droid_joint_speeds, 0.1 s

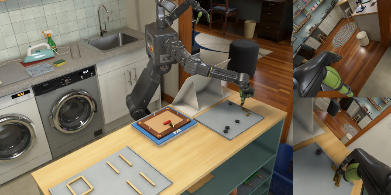R joints 79 93 -94 68 134 -63 -78, 362 -607 94, 0 -1 -100, 79 62 0, 0, tips 15 39 124, 16 55 125, 7 44 72, -10 40 64, -21 39 57. L joints 75 56 -36 101 66 -101 29, 508 338 331, 0 0 -100, -100 0 0, 96, tips 15 12 123, 21 -106 124, 4 -106 125, -13 -107 122, -28 -104 102. Torso joints 464. Base. Camera -578 -1968 1061, 20 84 -50, 96 -26 -6

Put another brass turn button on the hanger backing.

[0.01, 0.01, 0.04, 0.02, -0.04, -0.03, 0.05, 1.00, 0.000, 0.000, 0.000, 0.000, 0.000, 0.000, 0.000, 0.001, -0.012, 0.000, -0.001, -0.013, 0.000, 0.000, 0.000, 0.00, 0.00, 0.00, 0.00, 0.00, 0.00, 0.00, 0.00, 0.000, 0.000, 0.000, 0.000, 0.000, 0.000, 0.000, 0.000, 0.000, 0.000, 0.000, 0.000, 0.000, 0.000, 0.000, 0.000, 0.000, 0.000, 0.00]
